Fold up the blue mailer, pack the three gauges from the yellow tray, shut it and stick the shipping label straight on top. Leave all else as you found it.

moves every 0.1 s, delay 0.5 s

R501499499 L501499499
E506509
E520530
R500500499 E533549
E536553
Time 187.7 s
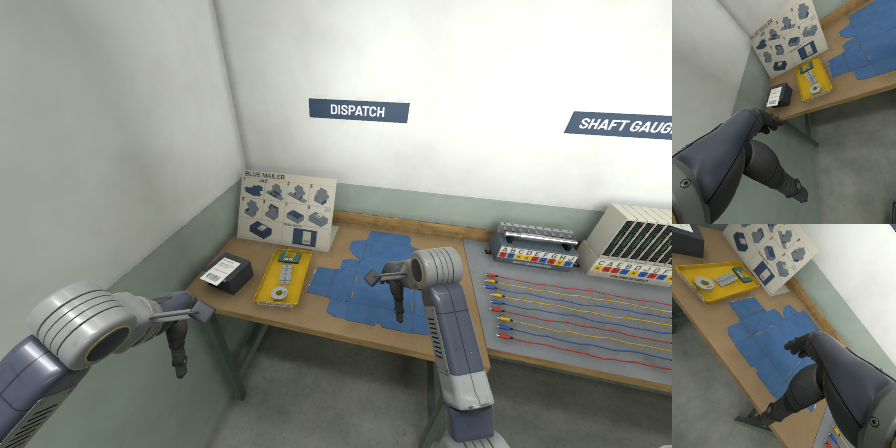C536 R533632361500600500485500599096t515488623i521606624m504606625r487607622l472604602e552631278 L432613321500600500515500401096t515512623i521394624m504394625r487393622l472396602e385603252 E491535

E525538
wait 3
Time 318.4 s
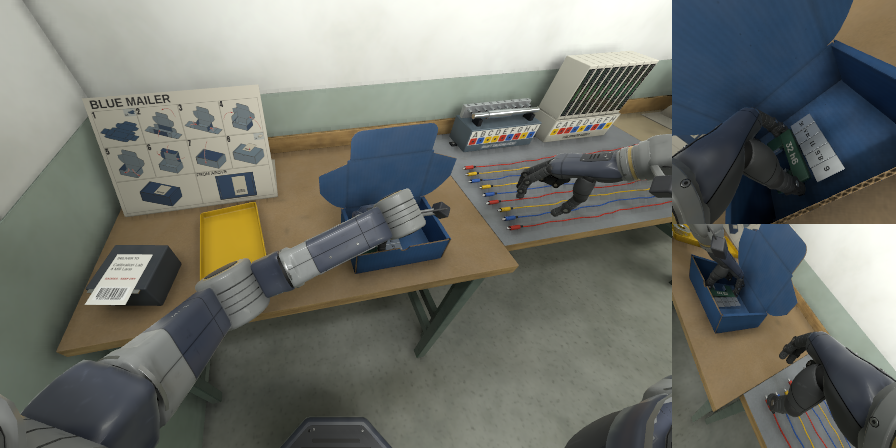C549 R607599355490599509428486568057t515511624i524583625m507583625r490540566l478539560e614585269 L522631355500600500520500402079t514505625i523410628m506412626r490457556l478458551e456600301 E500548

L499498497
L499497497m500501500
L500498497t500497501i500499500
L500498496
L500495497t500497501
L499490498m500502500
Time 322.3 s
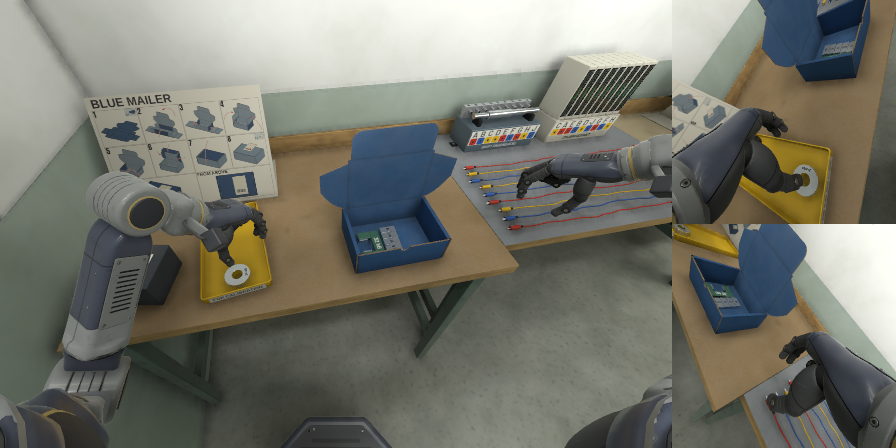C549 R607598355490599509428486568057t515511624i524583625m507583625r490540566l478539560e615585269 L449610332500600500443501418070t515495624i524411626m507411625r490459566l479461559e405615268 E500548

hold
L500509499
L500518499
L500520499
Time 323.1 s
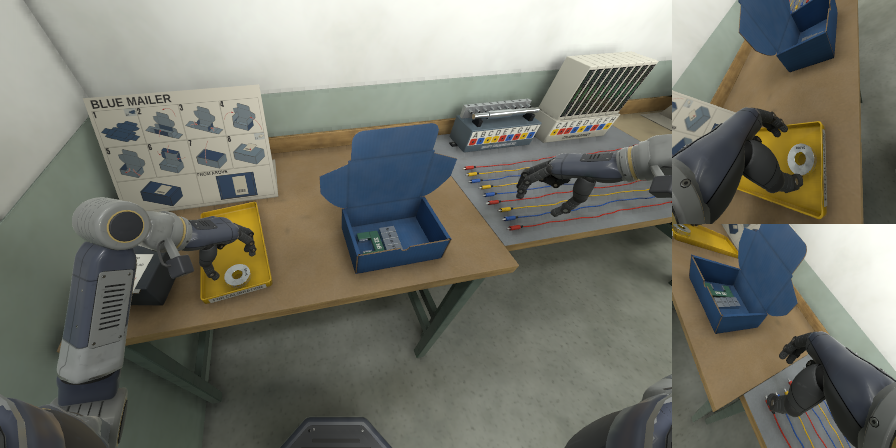C549 R607599355490599509428486568057t515511624i524583625m507583625r490540566l478539560e615585269 L444620330500600500434500425070t515495624i524411626m507411625r490459566l479461559e408621258 E500548

hold
L499500499
hold
Lt500495500i500503500m500504500
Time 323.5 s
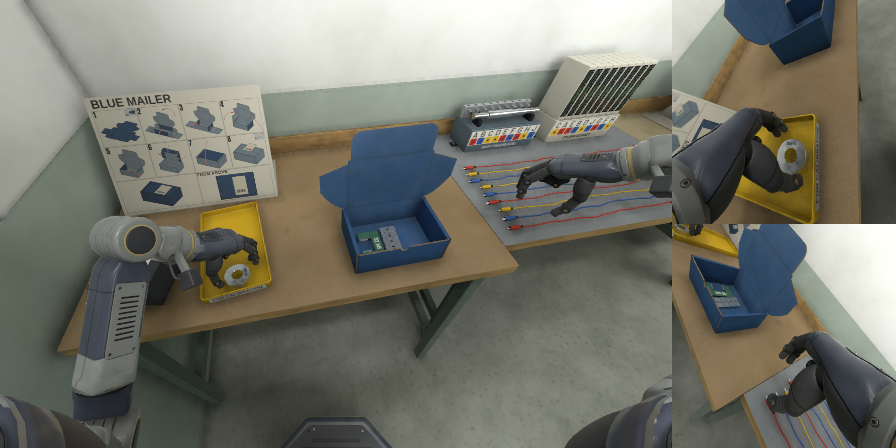C549 R607599355490599509428486568057t515511624i524583625m507583625r490540566l478539560e615585269 L443629330500600500434500425070t515495624i524411626m507411625r490459566l479461559e413625253 E500548

Li500504500m500505500
Lt500495500i500504500m500505500
Lt500495500i500504500m500505500
Lt500495500i500504500m500505500
Lt500501500i500504500m500505500
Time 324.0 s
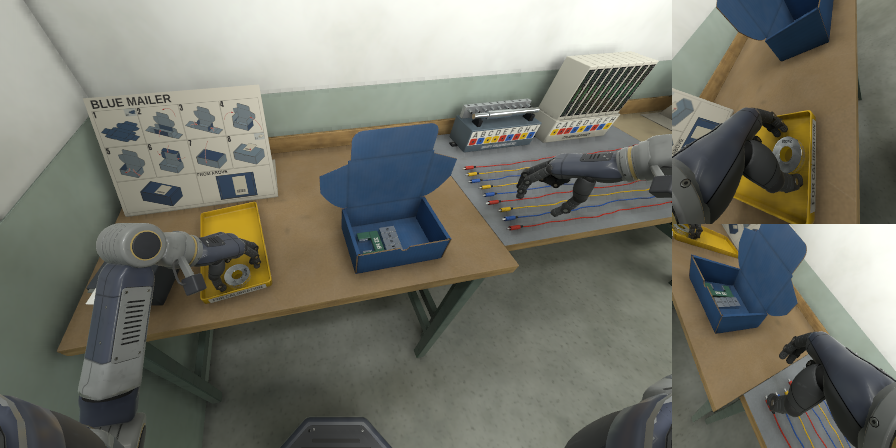C549 R607599355490599509428486568057t515511624i524583625m507583625r490540566l478539560e615585269 L443631330500600500434500425069t515495624i524411626m507411625r490459566l479461559e415626252 E500548

L500499500t500501500i500505500m500505500
Li500505500m500505500
Li500505500m500505500
Li500506500m500501500
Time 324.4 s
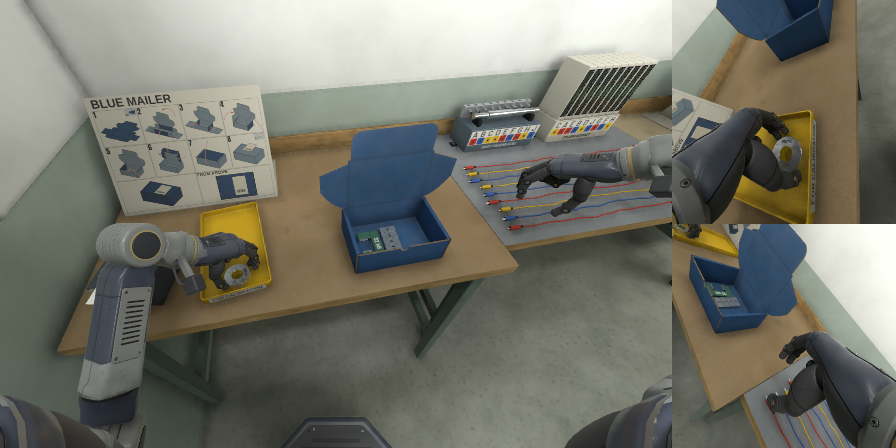C549 R607599355490599509428486568057t515511624i524583625m507583625r490540566l478539560e615585269 L443631330500600500434500425058t515490624i524416626m506418625r490459566l479461559e415626252 E500548

Li500506500
Li500506500
Lt500486499i499506499m500507498r500500499l500500499
Lt501472496i499512497m499513496r500500497l500500497
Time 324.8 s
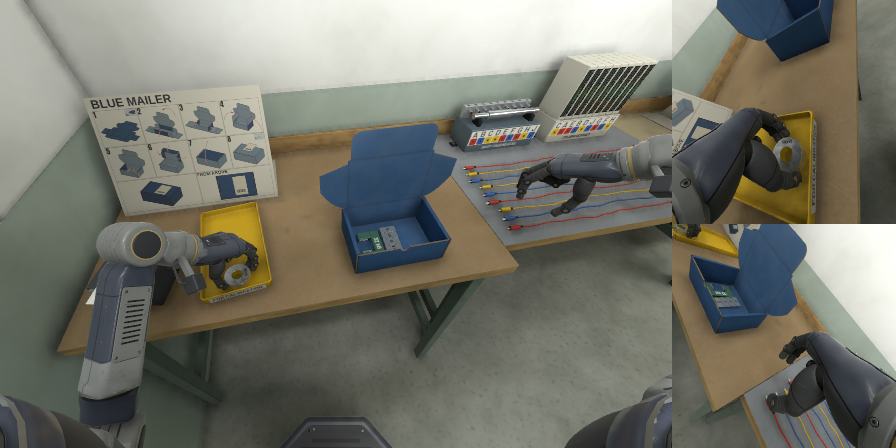C549 R607599355490599509428486568057t515511624i524583625m507583625r490540566l478539560e615585269 L444631330500600500434500425053t515491624i524422626m506423626r490459566l479461559e415626252 E500548

L499499499t503461491i498517495m499517494
L499492499r500500497l501500497
L499484499t503462491i498519495m500519494r500500497
L500475499l500499498
L500470499r500500497l500500498e480485518
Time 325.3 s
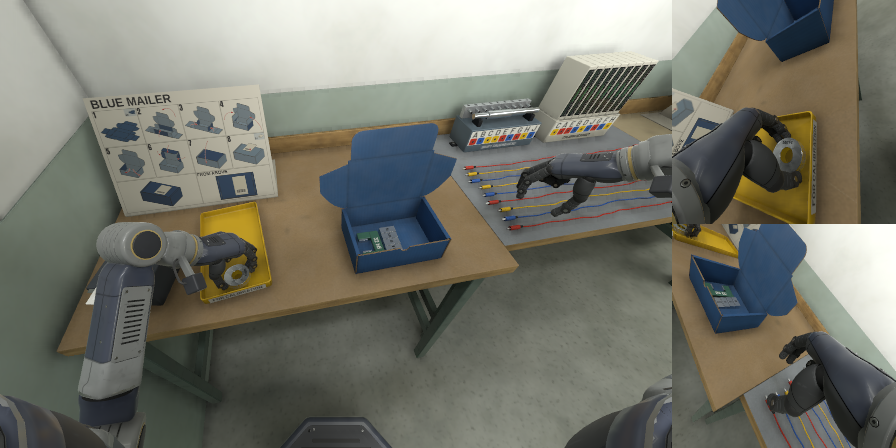C549 R607599355490599509428486568057t515511624i524583625m507583625r490540566l478539560e615585269 L444631330500600500434500425050t515491624i524427626m506425625r490459565l479461559e415626252 E500548

L500478499
Lr500499497l500499498
hold
hold
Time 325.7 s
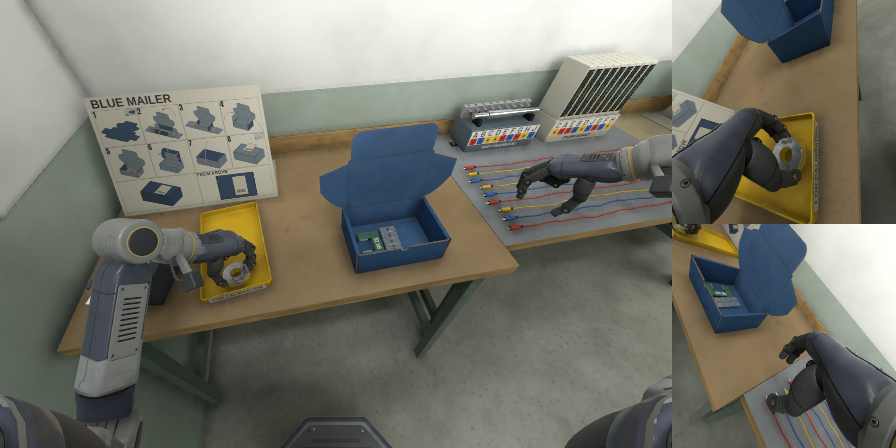C549 R607599355490599509428486568057t515511624i524583625m507583625r490540566l478539560e615585269 L443628330500600500434500425047t515488624i524427625m506425625r490460561l479461556e413624254 E500548

L499499499r499499499l500499499
L502496500500498500500
L517482504500491500500
L536470509500484500500r500499499l500500499
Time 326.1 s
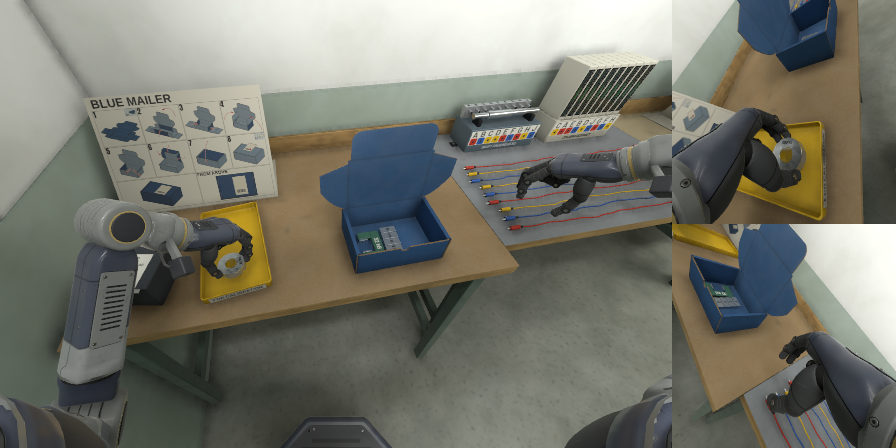C549 R607599355490599509428486568057t515511624i524583625m507583625r490540566l478539560e615585269 L444620330500600500433500425047t515489624i524427625m507425625r490459558l479460553e408620259 E500548

L550473514500479501500
L557483516500476500500
L560490516501474499500
L560494516501474500500e536480549
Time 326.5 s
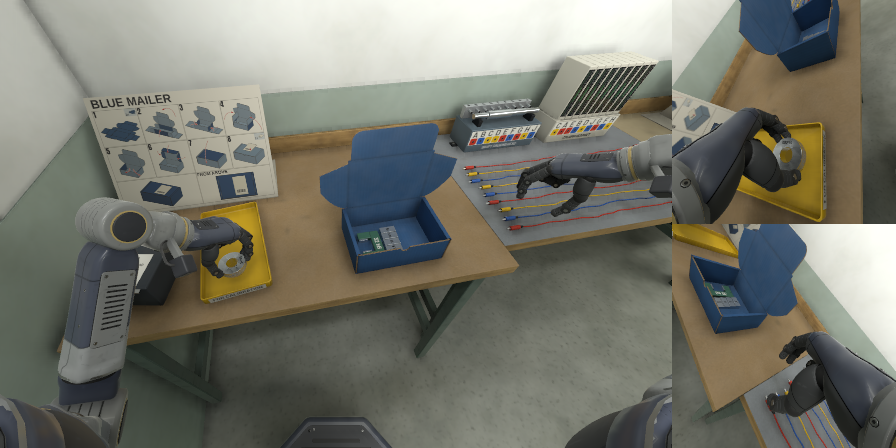C549 R607599355490599509428486568057t515511624i524583625m507583625r490540566l478539560e615585269 L445619331500600500436500423047t515489624i524428625m507426625r490458557l478458552e408620259 E500548

L559496516500478500500e542478545
L559496515500483499500e546478538
L558496514501490499500e546480530
L557496514t504461490e544480523
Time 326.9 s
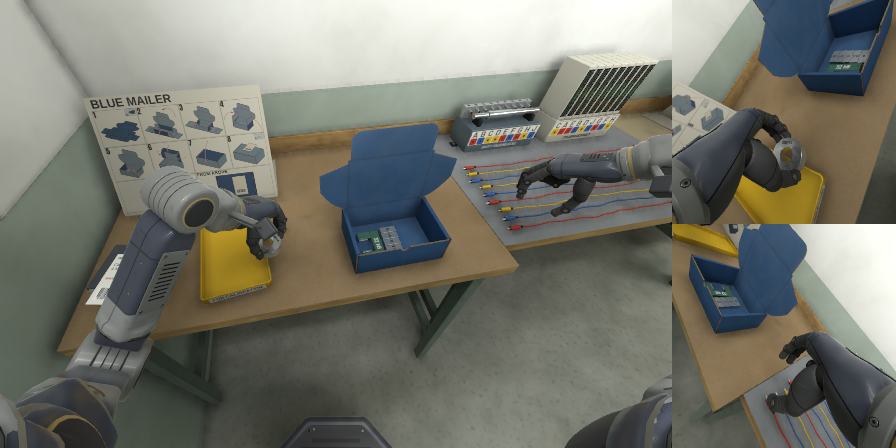C549 R607599355490599509428486568057t515511624i524583625m507583625r490540566l478539560e615585269 L467609337499600500464499407047t515489624i524428625m507426625r490457556l478458551e411613278 E500548

L557497514e543479518
L556497514e544478514
L556497514500500499500e545478510
L556496514e546476506
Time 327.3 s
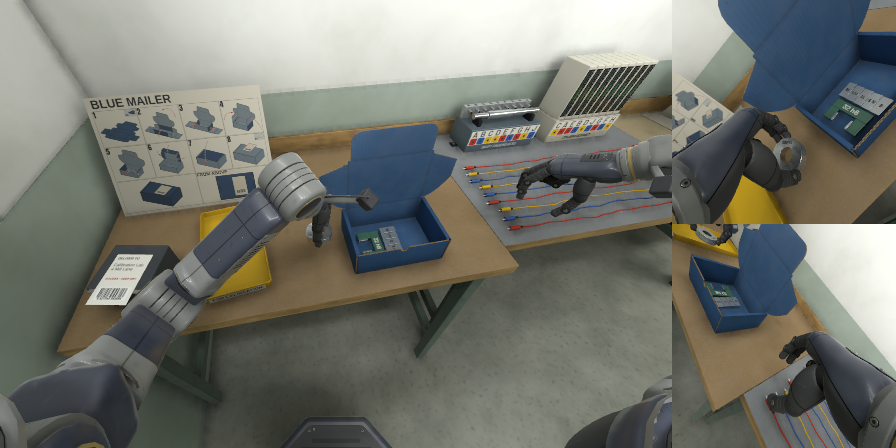C549 R607599355490599509428486568057t515511624i524583625m507583625r490540566l478539560e614585268 L493608345499600499493499400047t515489624i524428625m507426625r490457556l478458551e429604297 E500548

L556496514e547474502
L553499513
L539512509
L523526506
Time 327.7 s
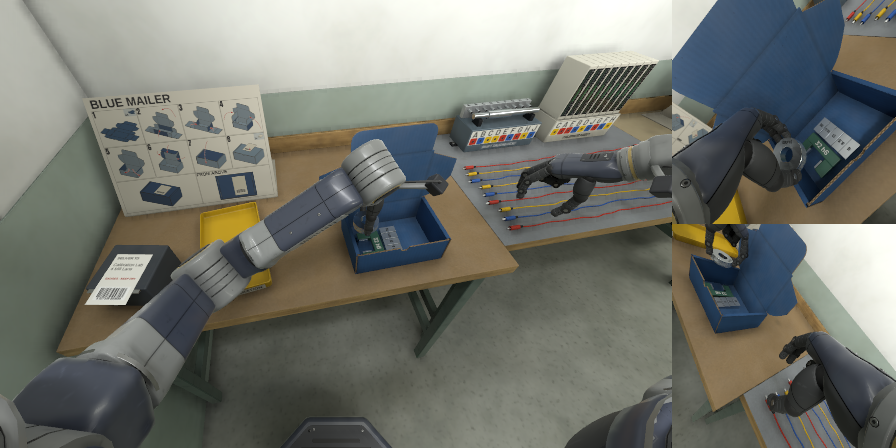C549 R607599355490599509428486568057t515511624i524583625m507583625r490540566l478539560e614585268 L519607351499600500495500400047t516489624i524427625m507425625r490457556l478458551e448594306 E500548

L509534503
L501536500
L498533499
L498528499
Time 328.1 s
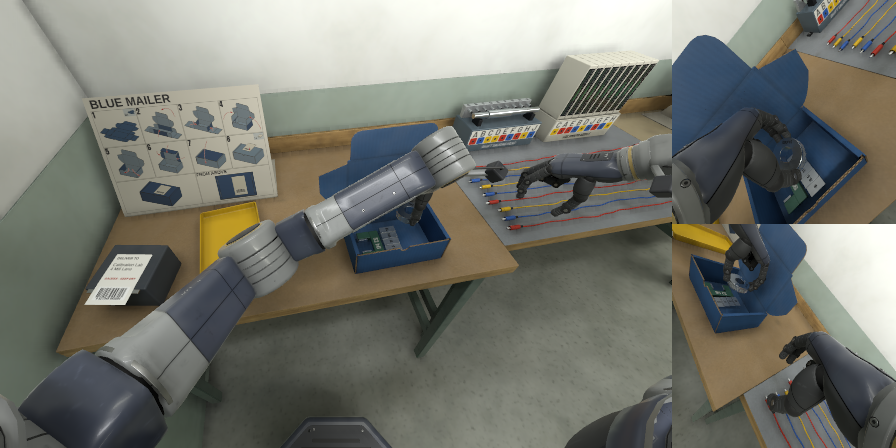C549 R607599355490599509428486568057t515511624i524583625m507583625r490540566l478539560e614585268 L542607357499600499495499400047t516489624i524427625m507425625r490457556l478458551e469583307 E500548

L498521499
L499514499
L499506499
L498501499
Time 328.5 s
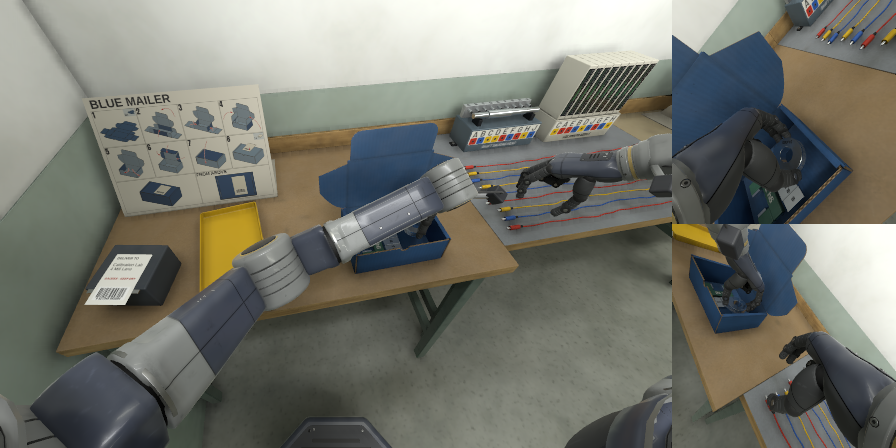C549 R607598355490599509428486568057t515511624i524583625m507583625r490540566l478539560e614585268 L547622359499600500495500400047t516489624i524427625m507426625r490457556l478458551e473587304 E500548

hold
L499498499
Lt502471494i498515496m499514496
L499498498t500490499i499505499m500505499
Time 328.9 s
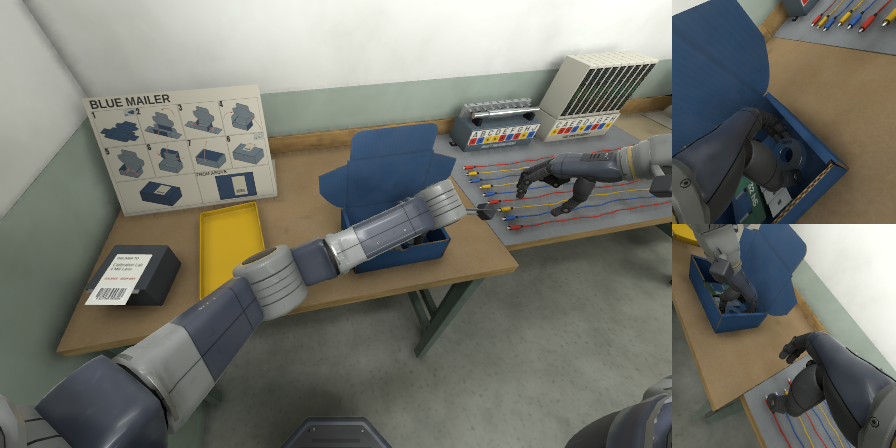C549 R607599355490599509428486568057t515511624i524583625m507583625r490540566l478539560e614585268 L547631359500600500495500400047t516489624i524427625m507426625r490457556l478458551e473591302 E500548

Lt500501500i500499500m500499500
L498498497t500502500i500498500m500498500
L499498497t500502500i500497500m500497500
L499498496t500503500i500496500m500496500
L499498496t500505500i500490500m500492500r500500503l500501504
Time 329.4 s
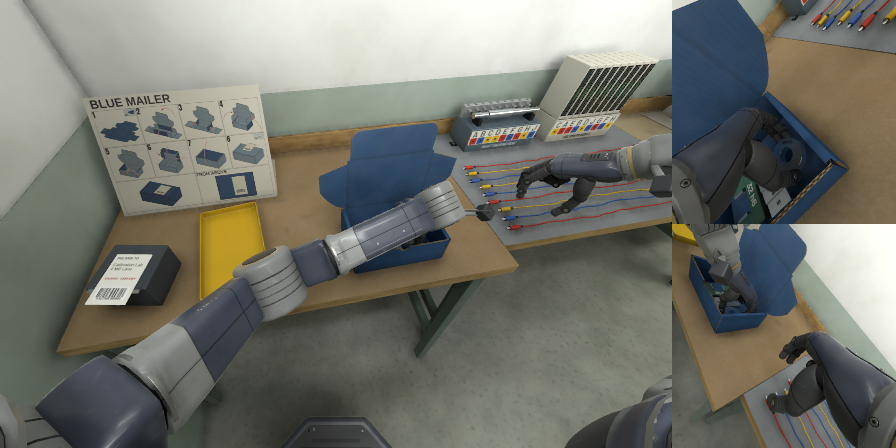C549 R607599355490599509428486568057t515511624i524583625m507583625r490540566l478539560e614585268 L547631359500600500495500400048t516489624i524427625m506425625r490457556l478458551e473592302 E500548

L498495497t500501500r500501504l500501503e500496502
L498490499t499498500r500502507l501502506e500493504
L499480499l501500503
L499469499r500499503l500500503
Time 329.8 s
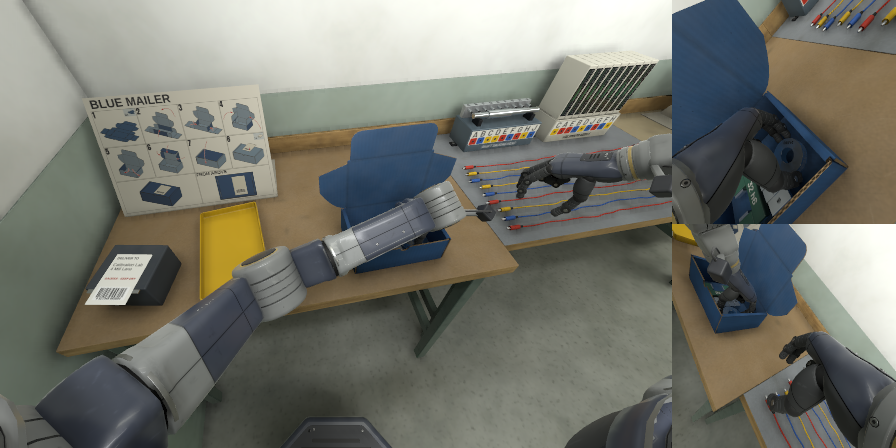C549 R607599355490599509428486568057t515511624i524583625m507583625r490540566l478539560e614585269 L547631358500600500495500400053t516492624i524425626m506423626r490457556l478458551e472592302 E500548

L499460499t500499500r500500502l500500502
L499459499t500499500r500500502
L499474498
L499491498i499500500r500501501l501500501
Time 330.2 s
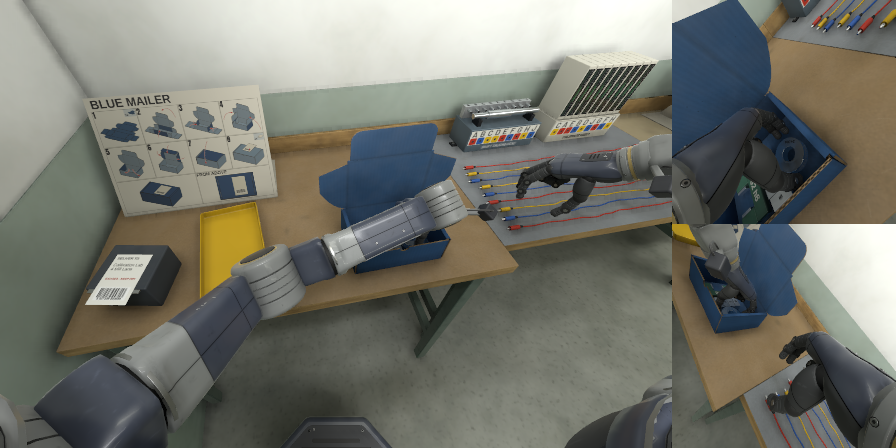C549 R607599355490599509428486568057t515511624i524583625m507583625r490540566l478539560e614585269 L546628358500600500495500400064t516494624i524415626m506415626r490459561l478460555e472591302 E500548

hold
L499499499
L496497498501501500500t500496500i500504500m500504500
L481489493505504498500t500495500m500505500l500501500
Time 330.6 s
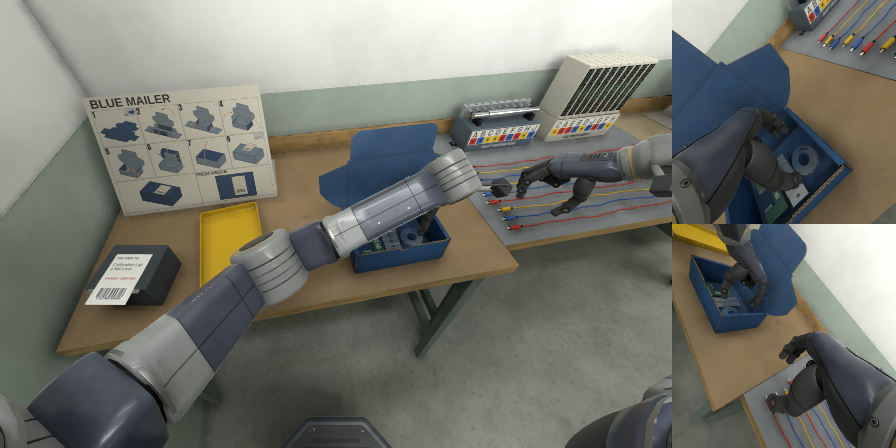C549 R607598355490599509428486568057t515511624i524583625m507583625r490540566l478539560e614585269 L546613358500600500495500400062t515492624i524415626m506415625r490459565l478460558e473584305 E500548

L463481488509508497500t500499500i501500500m500501500e456519507
L451482485511510496500t500489499i500505500m500505499r500500499l500500499e442525503
L445490482512511495500t500498500i500502500m500502500r500499500l500500501e436531494
L441495480513513495500t500490499i499506499m500506499r500499499l500500499
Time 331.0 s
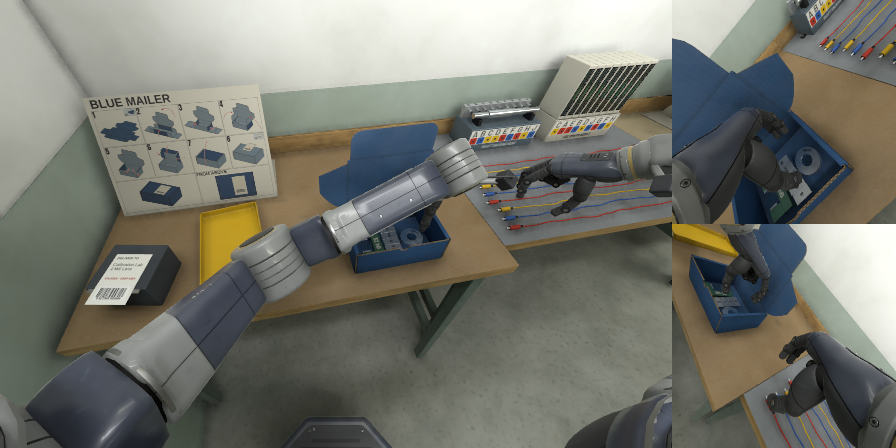C549 R607598355490599509428486568057t515511624i524583625m507583625r490540566l478539560e614585269 L546611357500600500494500400062t515492624i523415626m506415625r490460566l479460559e474583305 E500548

L438495479514514495500t500504500i500499500m500499500r500500501l500500501
L437495479514514494500m500498500
L437496479514514494500e446546435
L439496479513514495500e472551417
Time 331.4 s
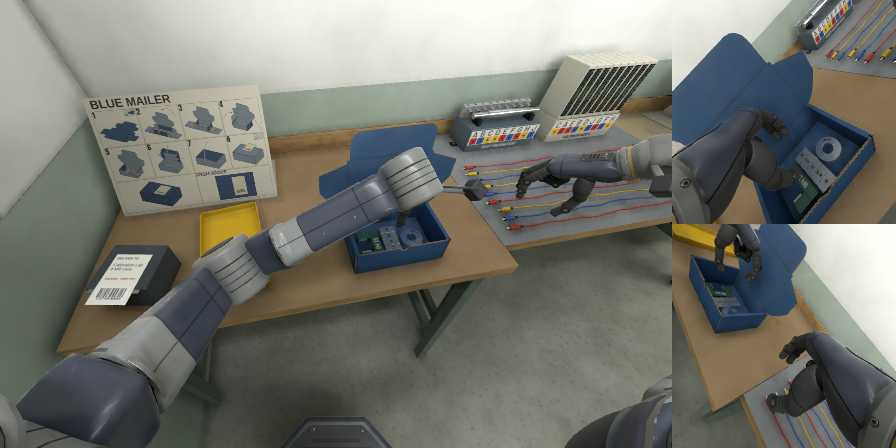C549 R607599355490599509428486568057t515511624i524583625m507583625r490540566l478539560e614585269 L531604353506599514483514403049t515484624i524420626m506421625r490460565l479461559e457591307 E500548

L442495480513513495500e502549409
L443495482513513495500e523538415
L442496483513513495500e530524431
L444496484513512495500e526512453
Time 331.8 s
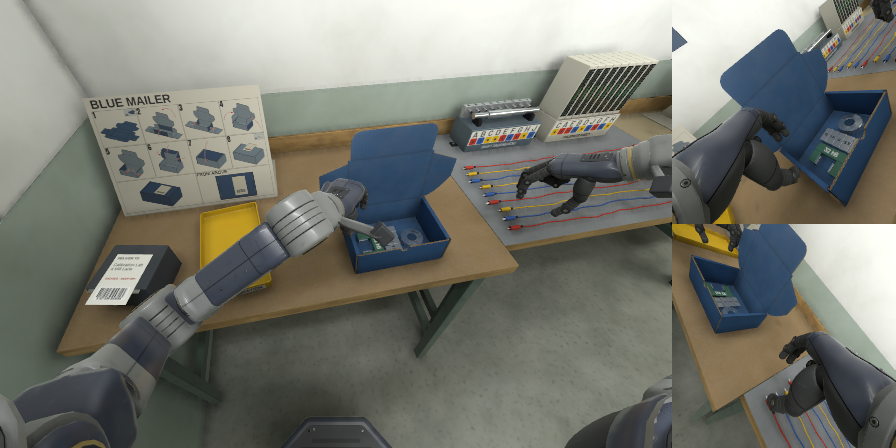C549 R607599355490599509428486568057t515511624i524583625m507583625r490540566l478539560e614585269 L505602345519593532466536413050t515486624i524420626m506421625r490460566l478461560e427608293 E500548

L463497489509508497500e515505478
L486499495e503501495
L498501499500501500500e497500501
Le497500501
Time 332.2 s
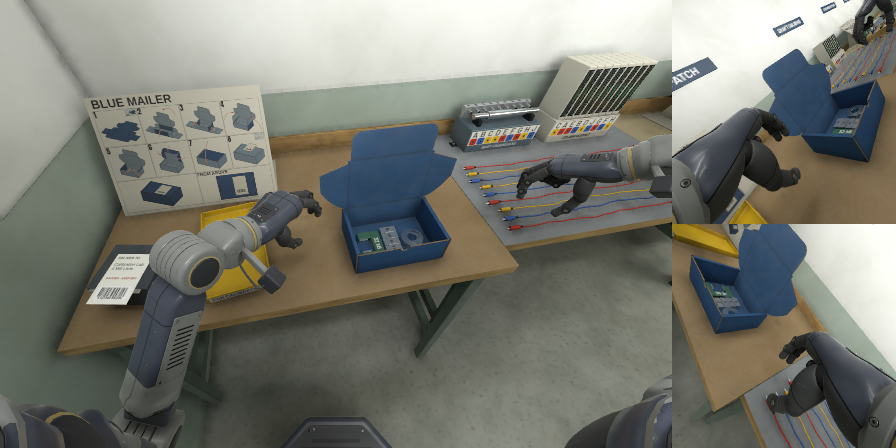C549 R607599355490599509428486568057t515511624i524583625m507583625r490540566l478539560e615585269 L480600338534583544454555431052t515487624i524420626m506420625r490460566l478461560e425629256 E500548

hold
hold
B500495501
B500486504
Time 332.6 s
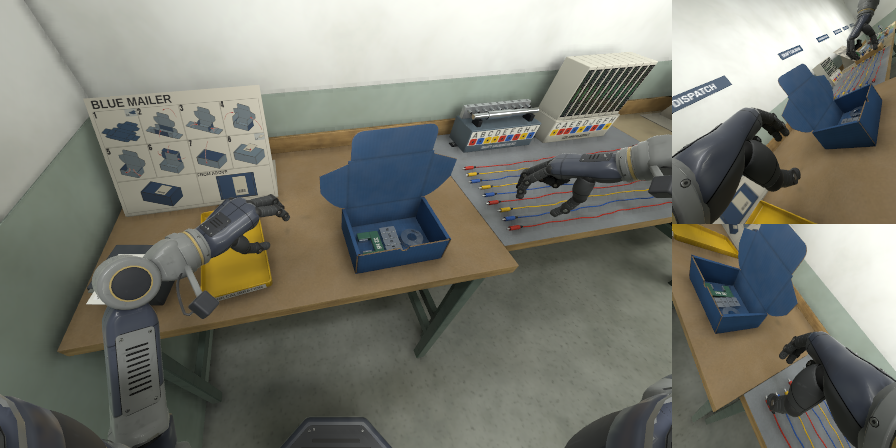C549 R607599355490599509428486568057t515511624i524583625m507583625r490540566l478539560e615585269 L468598334541576550451565442052t515487624i524420626m506420625r490460566l478461560e433632243 E500548

B501474507
B501464509
B501455510
B502448512
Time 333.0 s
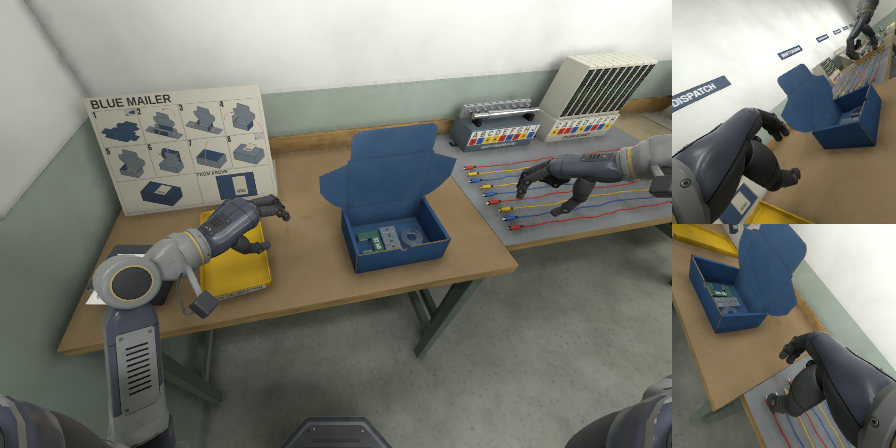C549 R607599355490599509428486568057t515511624i524583625m507583625r490540566l478539560e615585269 L468599335541576549451565442052t515487624i524420626m506420625r490460566l478461560e433632243 E500548

B502443514
B502441515
B502441515
B502442515
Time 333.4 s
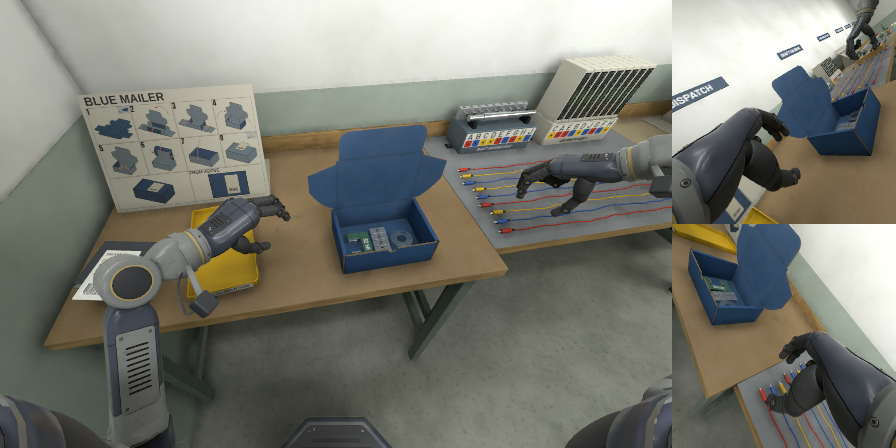C549 R607598355490599509428486568057t515511624i524583625m507583625r490540566l478539560e613585268 L468599335542576549451564441052t515487624i524420626m506420625r490460566l478461560e431632243 E500548

B502445514
B502450512
B502457510
B501466508
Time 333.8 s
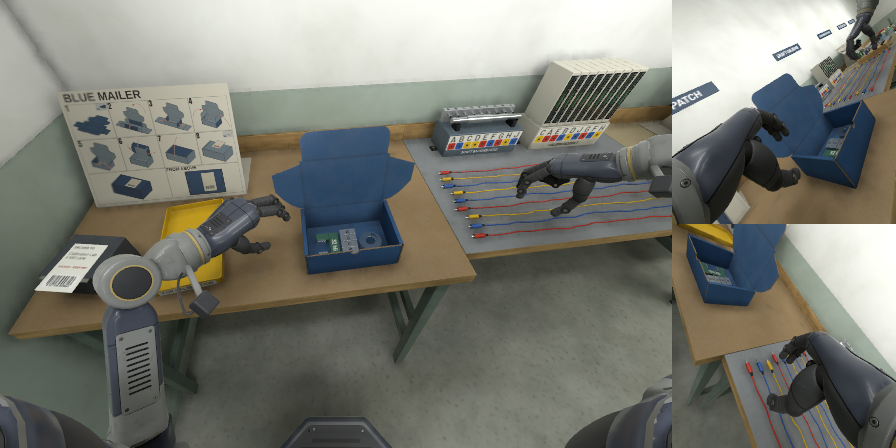C549 R607599355490599509428486568057t515511624i524583625m507583625r490540566l478539560e611585268 L468599335541577549451564441052t515487624i524420626m506420625r490460566l478461560e429632243 E500548

B500476506
B500487504
hold
hold
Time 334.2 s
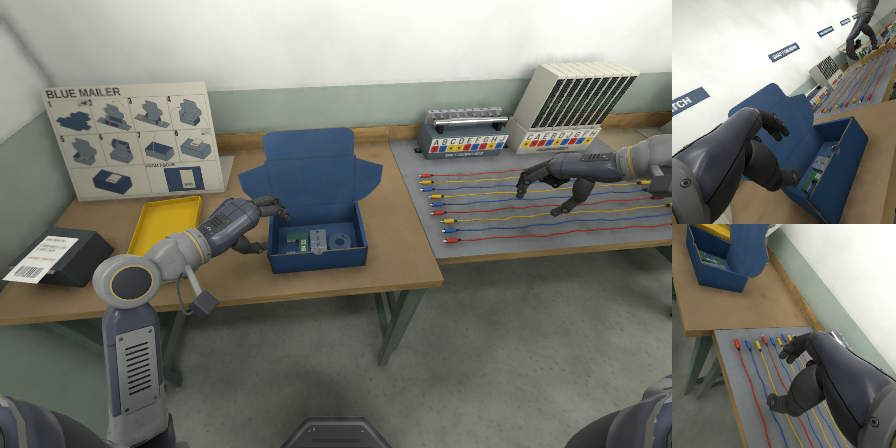C549 R607599355490599509428486568057t515511624i524583625m507583625r490540566l478539560e611585269 L467599335541577549451564442052t515487624i524420626m506420625r490460566l478461560e430632243 E500548

hold
hold
hold
hold
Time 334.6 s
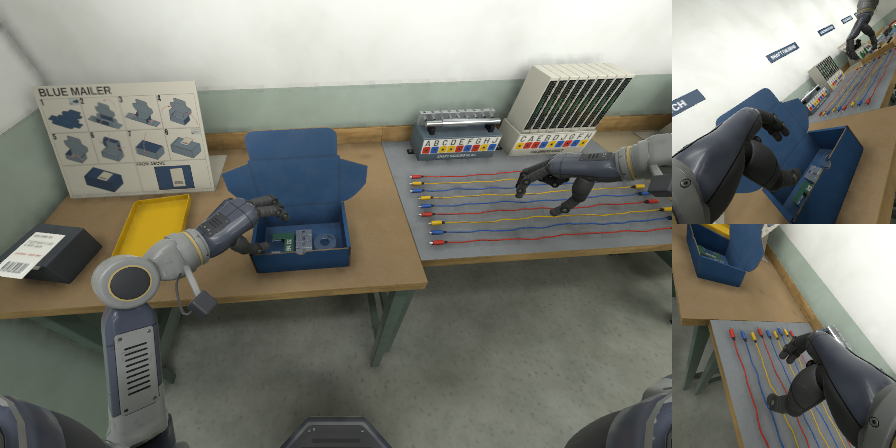C549 R606599355490599509428486568057t515511624i524583625m507583625r490540566l478539560e613585269 L467598335541577549451564441052t515487624i524420626m506420625r490460566l478461560e431632243 E500548

hold
hold
R472490503503496505500t500503500i500498500m500498500 L501501504502501498500
R446482507507491510500t500505500l501500499 L505502509504502496500
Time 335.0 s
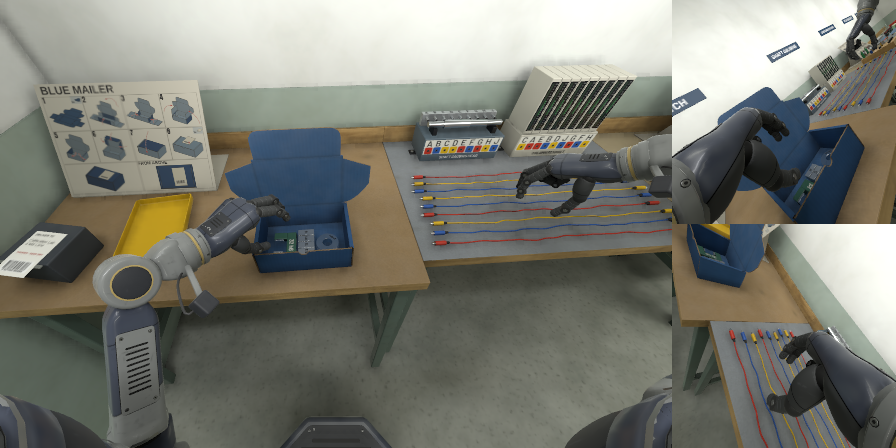C549 R607599355490599509428486568057t515511624i524583625m507583625r490540566l478539560e615585269 L468599335541577549451564441052t515487624i524420626m506420625r490460566l478461560e433632243 E500548

R436479508508490512500t500502500l501500500e488513512 L506503511505502495500
R436479508508490513500e487512513 L506503511505502495500
R437479508508490513500e484512516 L506502511505502496500
R437480508508490513500e482511518 L506502511505501496500
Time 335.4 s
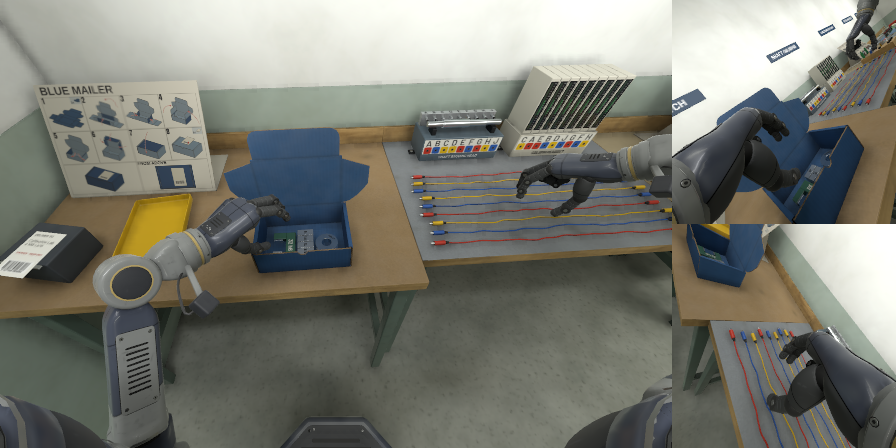C549 R606598355489599510428485567057t515511624i524582625m507583625r490540566l478539560e615585269 L468599335542576550451565442052t515487624i524420626m506420625r490460566l478461560e433632243 E500548

R437480508507490513500 L506503510504501495500
R437480509507490513500 L506503510504502495500
R438481511507490512500 L506502511505502496500
R439483515507490510500e476500526 L506502511505502496500
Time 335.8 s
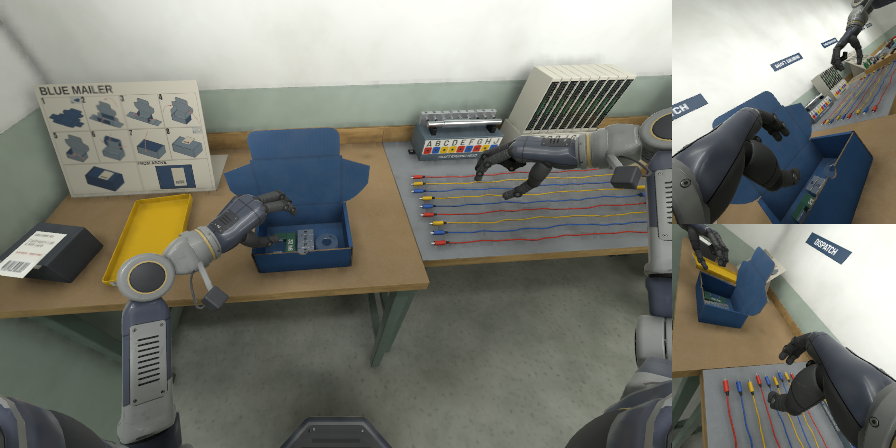C549 R578589359469593518423464552052t515514624i524581625m507581625r490540566l479539560e610590274 L471600340548570553454572448052t515487624i524420626m506420625r490460566l478461560e434632242 E500548

R444487525505490507500e474488532 L506503511505502495500
R449491533503490504500e469478538 L506503511505502495500
R451495534501491502500e465474538 L507503511505502496500
R453497528500492501500e465474533 L506503511505502496500
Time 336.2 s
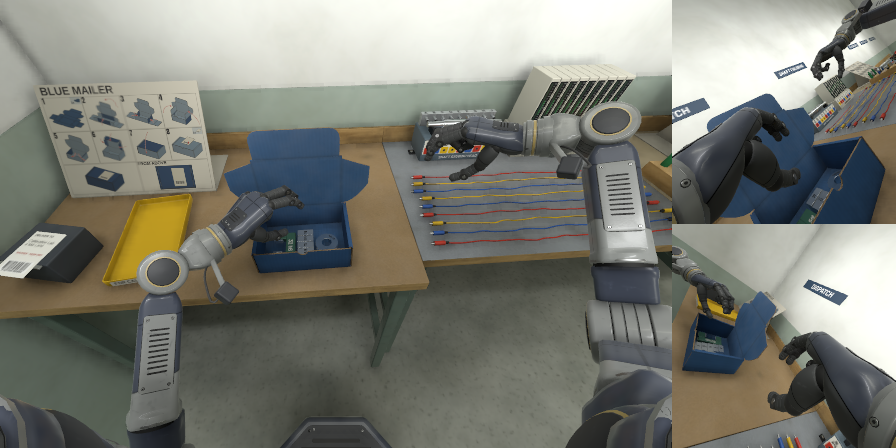C549 R549580364449583521425445536052t515513624i524581625m507581625r490540566l479539560e601595282 L474601345554563556457578454052t515487624i524420626m506420625r490460566l478461560e434632243 E500548

R454498515501494500500e470482523 L506502510504502495500
R458499503501495500500e476492513 L506501509504501496500
R475499497 L504500505503501498500
hold
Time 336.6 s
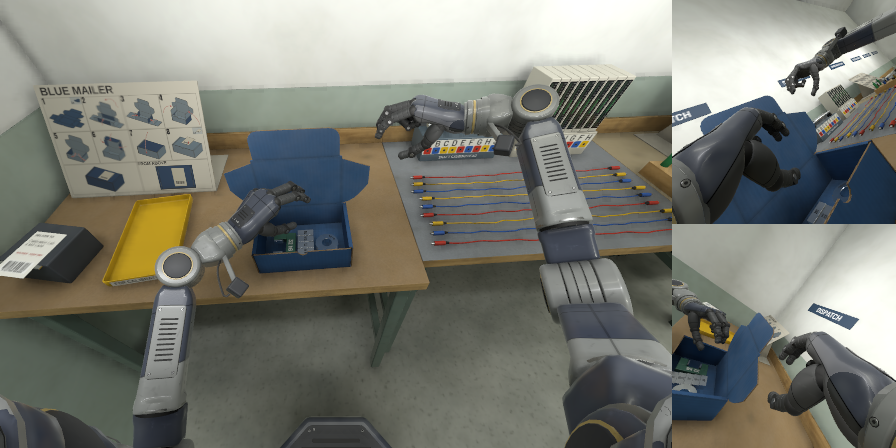C549 R525575376438577517426436521052t515513624i524581625m507581625r490540566l479539560e589590296 L478602351560555558461584461052t515487624i524420626m506420625r490460566l478461560e433632245 E500548

R501499498
hold
L500500499
R500500499
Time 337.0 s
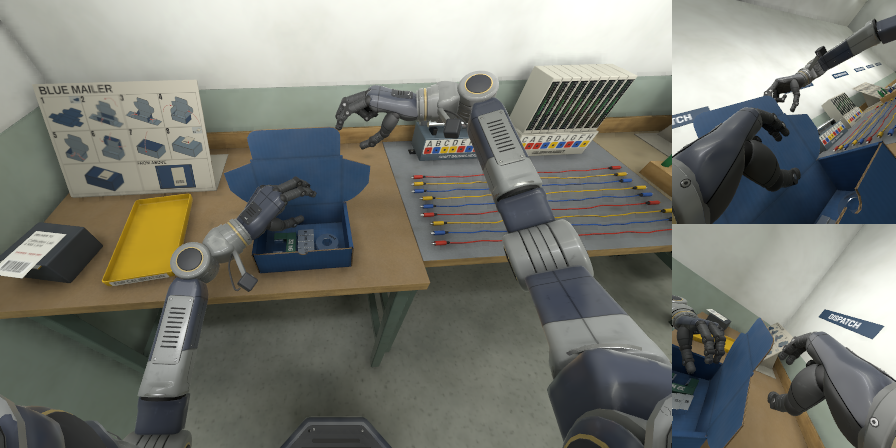C549 R506574381437577511425436513052t515513624i524581625m507581625r490540566l479539560e576582307 L481603355564548560465588467052t515487624i524420626m506420625r490460566l478461560e431631248 E500548

R496499497 L500499502
R489499493 L499498507
R489499483 L498498511
R496500471 L498498513
R502500466 L499498510
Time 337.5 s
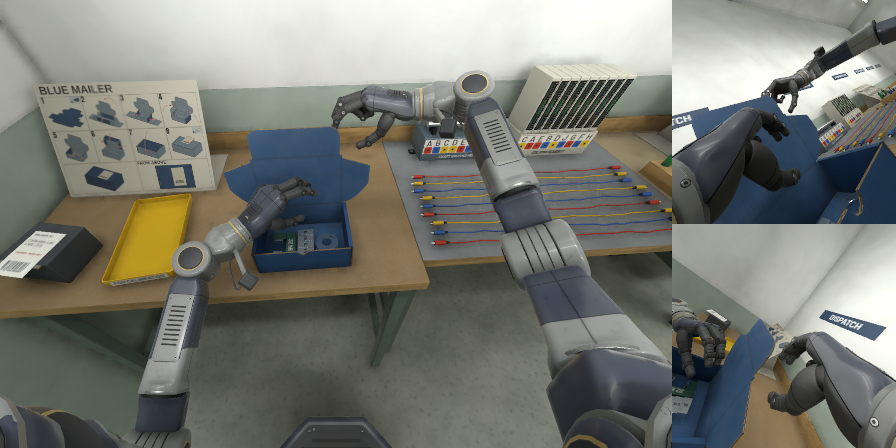C549 R506574381437577511425436513052t515513624i524581625m507581625r490540566l479539560e575582307 L481602356565547560465588468052t515487624i524420626m506420625r490460566l478461560e430631248 E500548

R504502467e515518483
R503506470500502500500t500500501
R502510472500507500500
R501514475500510500500 Lm499498501
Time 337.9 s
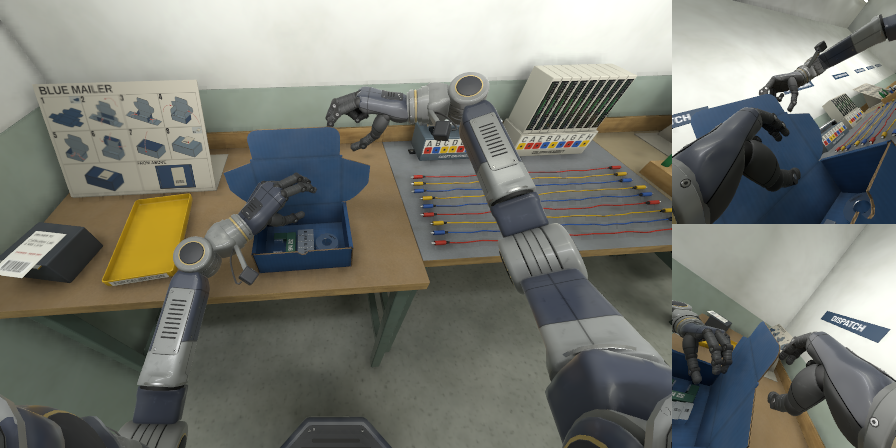C549 R502574378437577511425436513052t515513624i524581625m507581625r490540566l479539560e576585306 L481602359565547560465588468052t515487624i524420626m506420625r490460566l478461560e428630251 E500548

R500516480500512499500i502497501 Lm499496501
R499519482499512499500i502495501 Lm498495501l501500500
R498523480499512499500
R498519483500510499500i501494500e503520475 L496503494m498494501
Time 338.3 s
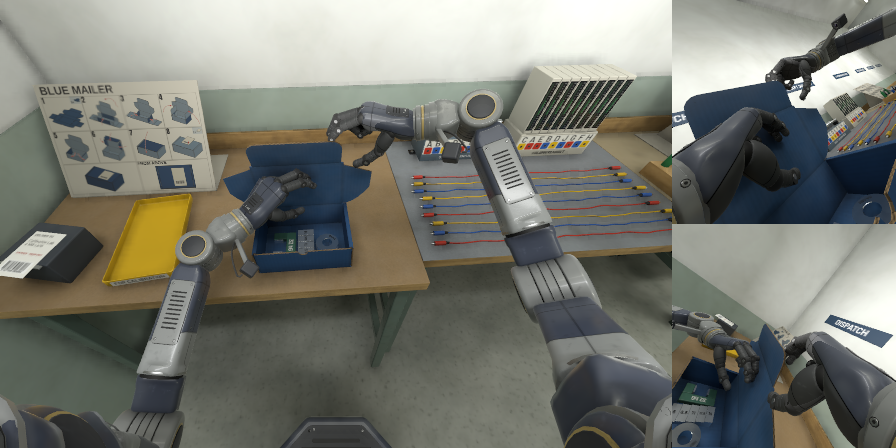C549 R503576365437577513425436515053t515513624i523582625m507581625r490540566l479539560e582594298 L481602361565547560465588468051t515487624i524420626m507422625r490460566l479461560e427629254 E500548

R498510491500505499500i501493500 L490509481
R499506498500502499500m500498501 L482511473
R499506501500502499500m499498501 L473509473m500501500
R499507502500503499500 L466506476m501502499
